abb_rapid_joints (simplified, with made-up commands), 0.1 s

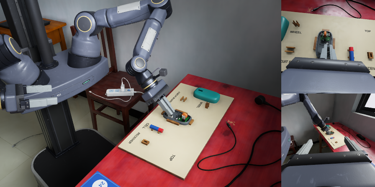R joints 28 21 -9 121 63 75 19, 396 -195 245, 35 91 -21, 93 -31 19, 110. L joints 33 66 46 111 43 -62 105, 566 179 43, 67 12 -73, 18 -98 0, 6. Torso joints 500. Camera 1050 -440 661, -60 57 -56, 71 70 -5
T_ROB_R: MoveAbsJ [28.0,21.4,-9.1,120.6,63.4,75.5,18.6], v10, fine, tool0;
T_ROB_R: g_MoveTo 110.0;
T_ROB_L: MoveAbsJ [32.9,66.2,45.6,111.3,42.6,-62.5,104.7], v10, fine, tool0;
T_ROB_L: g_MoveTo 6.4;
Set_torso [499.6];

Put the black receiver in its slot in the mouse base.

T_ROB_L: MoveAbsJ [32.9,66.8,45.3,111.1,41.9,-62.6,105.0], v40, fine, tool0;
T_ROB_L: g_MoveTo 0.0;
